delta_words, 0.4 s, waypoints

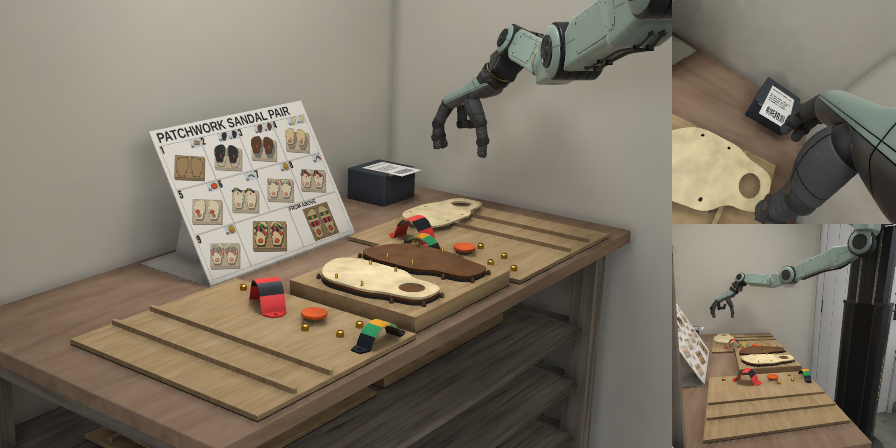R 279 515 2279, 0 100 0, -70 0 72, 96, tips 19 -1 149, 31 114 150, 8 114 150, -13 49 79. Base. Camera 673, 0 29 96, 100 -1 0

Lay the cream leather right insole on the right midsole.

R down 96 tipaway 0 open 1t500500500i500500500m500500500r500500500 B500500500
